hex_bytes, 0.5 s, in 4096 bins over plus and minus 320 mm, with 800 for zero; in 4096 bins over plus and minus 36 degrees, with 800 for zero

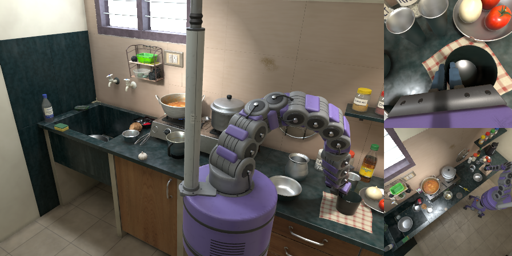R 737 861 1123, 46 79 40, 67 -1 -75, 13. Base. Camera 933, 1 43 90, 100 -2 0

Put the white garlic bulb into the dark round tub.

7FD801803800800800AF5800800800
